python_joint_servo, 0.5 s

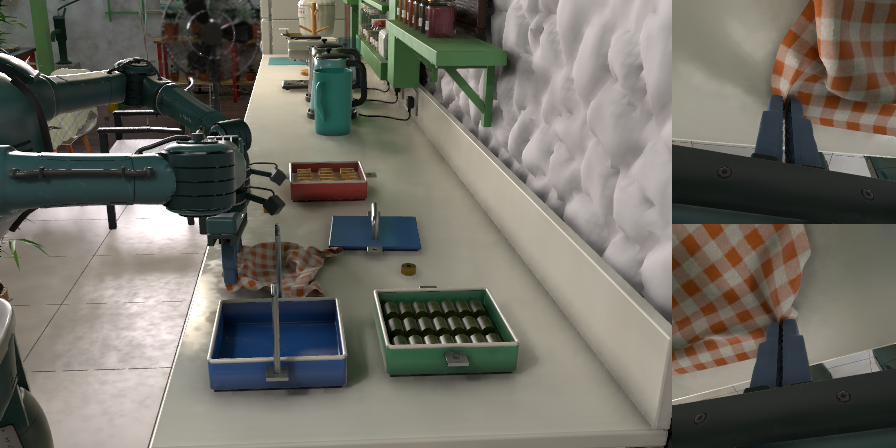R joints 88 7 -99 90 -92 80 -81, 415 47 32, 0 0 -100, -27 -96 0, 2. L joints 90 48 -103 107 -93 77 -137, 438 205 24, 0 0 -100, -28 -96 0, 5. Torso joints 507. Base. Camera 329 -1102 534, 21 92 -34, 97 -23 0
right.servo_j([1.542, 0.116, -1.730, 1.569, -1.603, 1.404, -1.407])
right.gripper.move(0.002)
left.servo_j([1.578, 0.838, -1.804, 1.866, -1.629, 1.350, -2.393])
left.gripper.move(0.005)
torso.move(0.507)
base.move(0.000, 0.000, 0.000)

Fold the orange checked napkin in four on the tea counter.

right.servo_j([1.678, 0.122, -1.626, 1.602, -1.464, 1.526, -1.353])
right.gripper.move(0.000)
left.servo_j([1.730, 0.884, -1.713, 1.920, -1.481, 1.516, -2.305])
left.gripper.move(0.000)
torso.move(0.511)
